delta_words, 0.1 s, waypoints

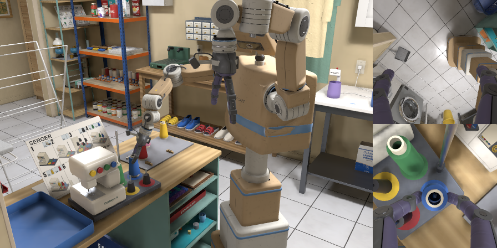R -273 779 1509, -42 91 -6, -14 0 99, 33, tips 0 -26 145, 0 24 146. L 89 292 841, 0 100 0, -23 0 97, 126, tips 0 75 146, 0 -74 147. Base. Camera 906, -1 37 93, 100 2 0

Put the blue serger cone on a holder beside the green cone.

R down 5 tipaway 0 close 15t500528489i500461481 L right 0 tipaway 0 B500500500
